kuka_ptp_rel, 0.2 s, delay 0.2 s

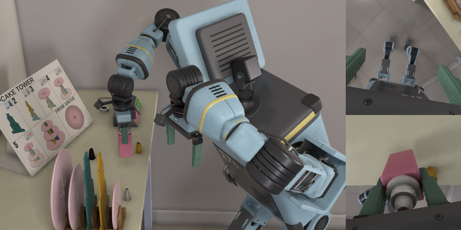R joints 40 125 -21 135 113 -62 51, 308 -415 116, -1 1 -100, -37 -93 -1, 47. L joints 154 20 -81 100 -52 103 -93, 362 46 345, 0 0 -100, 0 -100 0, 110. Torso joints 391. Base. Camera 969 937 1096, -47 -72 -51, -84 54 0

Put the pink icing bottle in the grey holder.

R: PTP_REL {A1 0.74, A2 0.16, A3 -0.90, A4 -0.13, A5 0.16, A6 -0.06, A7 -0.48}
R: GRIP(46.1)
L: PTP_REL {A1 -0.05, A2 0.05, A3 -0.02, A4 -0.02, A5 -0.04, A6 0.01, A7 -0.08}
